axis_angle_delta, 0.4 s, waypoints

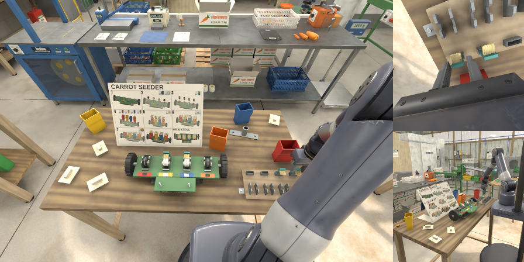R 383 -247 63, 3 1 -100, -2 100 1, 35. Base. Camera 18 155 716, 65 2 -76, 4 -100 0

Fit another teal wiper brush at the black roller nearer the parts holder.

position: 0.0 0.0 -0.2; rotation: 0.00 0.01 -1.00 0.5; gripper: 0.0
base: 0.0 0.0 0.0
